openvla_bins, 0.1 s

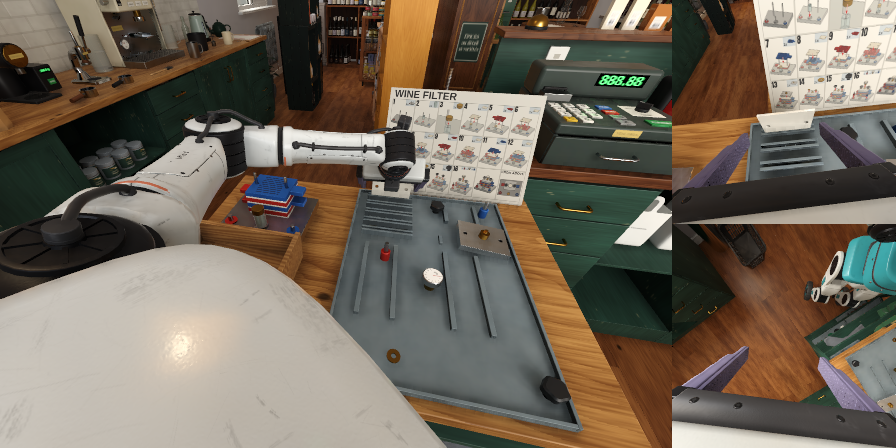R 482 232 -135, 0 75 66, -59 -54 61, 128. L 145 -106 751, 14 9 99, 99 9 -15, 128. Base. Head 54 41. Camera 505, 0 -75 -66

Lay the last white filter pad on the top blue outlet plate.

128 128 128 128 128 128 255 129 128 128 128 129 129 255 128 128 128 128 128
